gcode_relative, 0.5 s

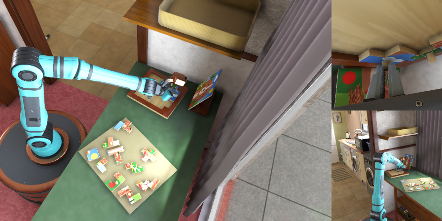R 818 290 44, 66 39 -64, -51 86 -1, 7. Camera 783 -594 1239, 0 54 -84, 99 13 8

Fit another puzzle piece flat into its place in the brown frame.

G91 G1 X0.0 Y0.3 Z-0.6 A0.0 B0.0 C0.0 S22.5
